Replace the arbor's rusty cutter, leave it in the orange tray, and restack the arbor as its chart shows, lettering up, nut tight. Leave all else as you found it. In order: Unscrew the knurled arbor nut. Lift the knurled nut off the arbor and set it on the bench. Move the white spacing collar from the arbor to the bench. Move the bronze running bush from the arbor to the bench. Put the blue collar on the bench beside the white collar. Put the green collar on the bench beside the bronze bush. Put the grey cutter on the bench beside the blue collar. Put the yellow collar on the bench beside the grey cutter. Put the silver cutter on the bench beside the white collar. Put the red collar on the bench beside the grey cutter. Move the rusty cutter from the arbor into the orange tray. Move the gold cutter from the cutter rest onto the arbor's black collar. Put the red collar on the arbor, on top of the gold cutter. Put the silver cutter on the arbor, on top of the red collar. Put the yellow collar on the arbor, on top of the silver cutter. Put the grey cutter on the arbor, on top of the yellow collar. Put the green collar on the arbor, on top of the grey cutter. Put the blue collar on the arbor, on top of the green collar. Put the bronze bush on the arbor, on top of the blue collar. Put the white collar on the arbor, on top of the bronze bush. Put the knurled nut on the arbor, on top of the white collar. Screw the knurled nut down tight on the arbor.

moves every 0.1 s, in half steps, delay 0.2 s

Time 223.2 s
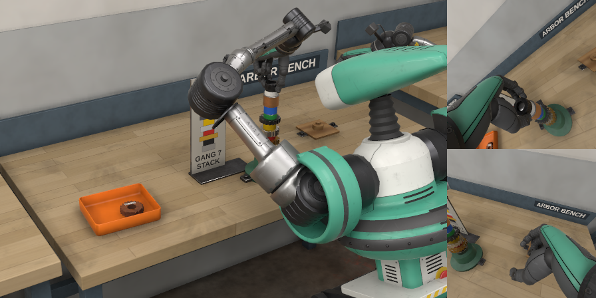C528 R585683692459587473445500584033t515514624i515579625m507543574r490540566l478539560e691674652 L535672663500600499537500407031t515476624i523431625m506430625r490459557l478459552e494642573

L500500500500620500500
L501500502500620500500e484558524
L503500501500620500500i499509498r499499499
L503500501500620500500
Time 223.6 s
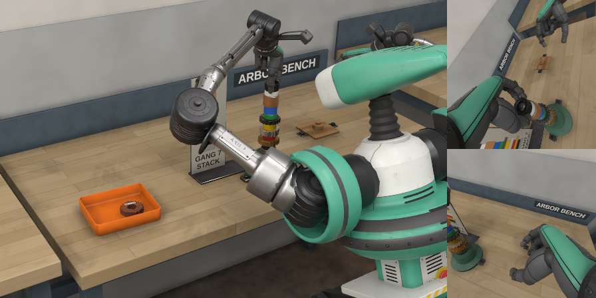C528 R585683692459587473445500584033t515514624i515579625m507543574r490540566l478539560e692674652 L535672662499600500456500410031t516476624i524431625m506430625r490458557l478458551e486654573

L503500501498620501500
L504500500498622501500e564504584
L504500500498620501500t499481495i499509498m500507498
L506500500498590501500t499491498i500504499m500503499
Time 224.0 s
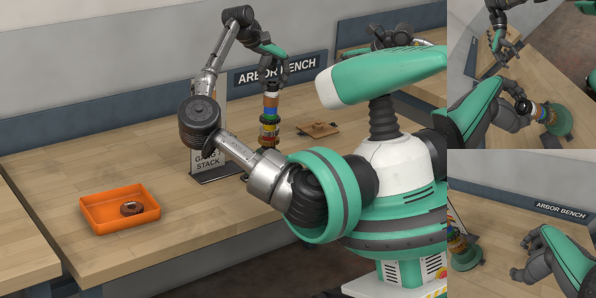C528 R585683692459587473445500584033t515514624i515579625m507543574r490540566l478539560e691674652 L535672662500600501404500471031t517476624i524431625m506431625r490457556l478458551e493661587

L506500500498544501500t499500500i500499500m500499500
L506498500498502501500t500501500
L504500500498474501500t499501500i500497500m500497500
L502500499498440501500t499500500i500497500m500497500e452498457
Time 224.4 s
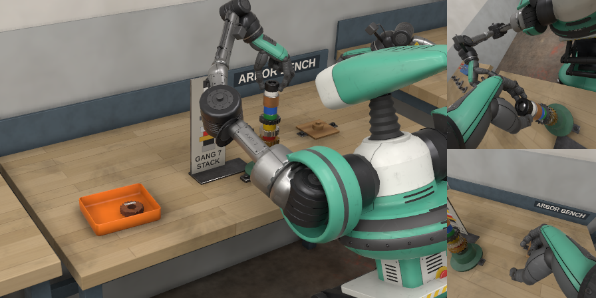C528 R585683692459587473445500584033t515514624i515579625m507543574r490540566l478539560e691673652 L535672663501600501400501508035t517479624i524430625m506430625r490457556l478458551e502660595

L502500499498408501500t499502500i500496500m500496500
L501498497500388500500t500504499i500494500m500494500r500500503l501502503e433484413
L501498497500380500500t500504499r500501504l501503504
L501498497502378499500t499503500i500496500r500502507l500502504
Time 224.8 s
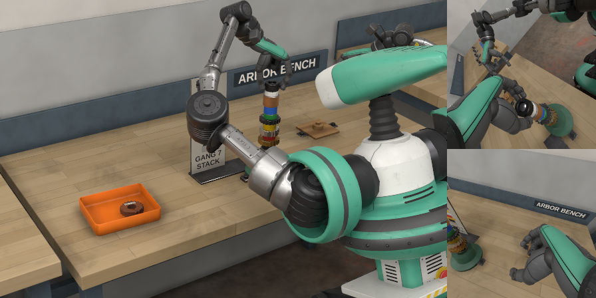C528 R585683692459587473445500584033t515514624i515579625m507543574r490540566l478539560e692674652 L536672663499600500411499455042t516483624i524426625m506426625r490458556l478458551e491659583

L502500499501380497500t499501500r500501504l501502503e488448438
L500498500501380497500r500500504l501502503
L500498500502380499500t500499500r500500502l501501503
L500498500500380500500r500500502
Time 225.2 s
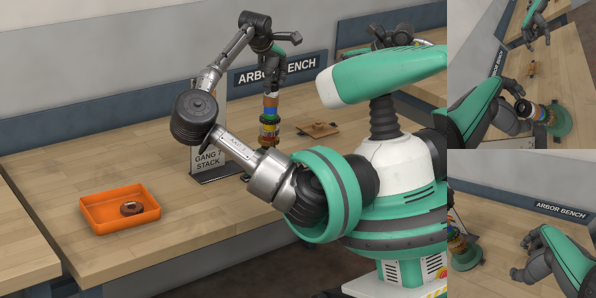C528 R585683692459587473445500584033t515514624i515579625m507543574r490540566l478539560e692673652 L536672663500600499473499404048t515485624i524422625m506422625r490459563l479461556e488649571

L500498500500380500500r500500502
L498498501500378500500l500499501
L500500500500378500500t500499500i500501500r500501502
L500500500500378500500t500495500i500505500m500504500
